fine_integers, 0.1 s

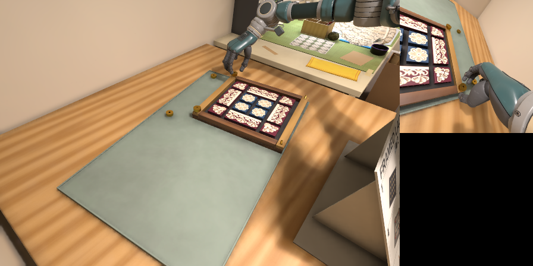R 560 -502 64, 3 3 -100, 75 66 4, 32, tips 15 23 124, 24 71 125, 6 70 125, -10 40 66, -22 39 59. Base. Camera 407 396 522, 23 -71 -66, -94 -34 3
56050,-50153,6426,12825,28492,655,3208,1530,2329,12395,2399,7076,12505,645,6998,12466,-974,4040,6590,-2166,3933,5938,0,0,0

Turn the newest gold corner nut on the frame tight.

56137,-50089,6483,11978,28836,667,3228,1542,2313,12395,2397,7081,12503,647,7012,12447,-978,4035,6546,-2148,3936,5947,-4,5,1
